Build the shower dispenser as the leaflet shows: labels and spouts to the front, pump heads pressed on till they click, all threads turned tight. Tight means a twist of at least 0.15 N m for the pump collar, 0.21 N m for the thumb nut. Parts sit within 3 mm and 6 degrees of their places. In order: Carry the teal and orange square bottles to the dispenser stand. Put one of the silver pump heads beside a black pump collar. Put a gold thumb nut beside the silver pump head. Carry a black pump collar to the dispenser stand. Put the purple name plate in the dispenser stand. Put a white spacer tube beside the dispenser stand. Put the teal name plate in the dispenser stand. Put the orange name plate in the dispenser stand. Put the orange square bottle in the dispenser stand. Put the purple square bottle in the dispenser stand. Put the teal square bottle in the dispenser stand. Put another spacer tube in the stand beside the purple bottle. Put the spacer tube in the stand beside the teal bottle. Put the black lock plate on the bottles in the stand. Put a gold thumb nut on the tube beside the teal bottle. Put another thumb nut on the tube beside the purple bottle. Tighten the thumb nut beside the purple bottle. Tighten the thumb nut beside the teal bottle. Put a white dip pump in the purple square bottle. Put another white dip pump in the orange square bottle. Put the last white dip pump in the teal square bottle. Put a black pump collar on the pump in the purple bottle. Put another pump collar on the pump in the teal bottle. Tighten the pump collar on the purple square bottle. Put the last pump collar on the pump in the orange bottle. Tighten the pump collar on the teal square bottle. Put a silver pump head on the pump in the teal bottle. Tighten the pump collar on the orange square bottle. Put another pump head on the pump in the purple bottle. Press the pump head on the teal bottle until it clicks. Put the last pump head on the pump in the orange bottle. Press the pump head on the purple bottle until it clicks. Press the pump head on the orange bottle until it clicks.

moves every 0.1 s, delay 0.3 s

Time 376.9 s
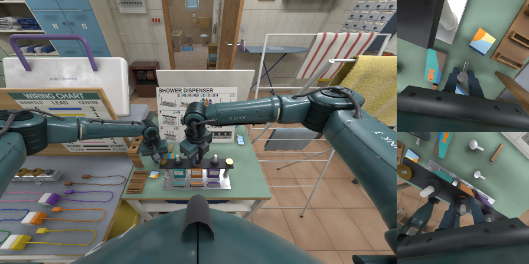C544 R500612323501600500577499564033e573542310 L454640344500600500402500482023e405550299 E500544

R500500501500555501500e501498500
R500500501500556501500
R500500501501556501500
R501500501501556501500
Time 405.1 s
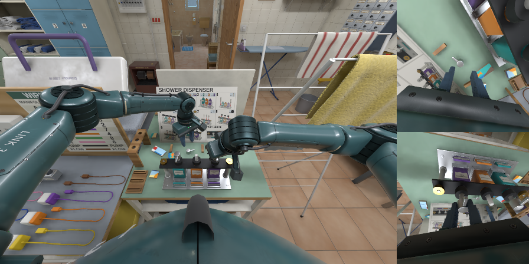C544 R517602323484591539407500463022e601557296 L490620355500600500425500433037e434543310 E500544

L500500499500460500500
L500500500501460500500e501497501
L500500500501459500500
L500499500500468500500
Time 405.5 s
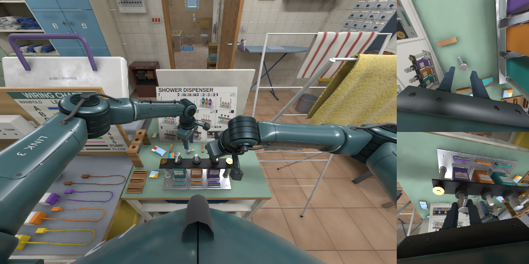C544 R517602323484591539407500463022e601557296 L491626358500600500461500408037e438547310 E500544

L500500500500485500500
hold
L500500499
hold
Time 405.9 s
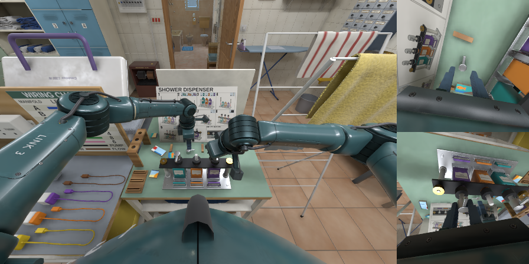C544 R517602323484591539407500463022e601557297 L491626358500600500516500401037e438546310 E500544

hold
hold
R500498500500500500511
hold
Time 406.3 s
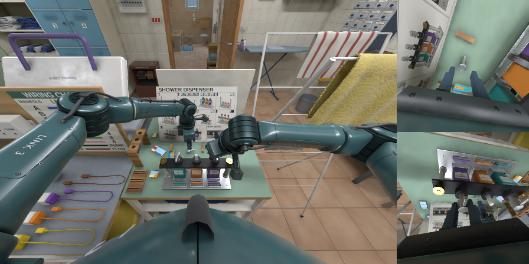C544 R517602323484591539407500463022e601557297 L491626357500600500519500402037e438546310 E500544

hold
hold
R500500499 L500503500
R500493499497500498500 L498514500
R500486500493500497500 L497526500500499500500
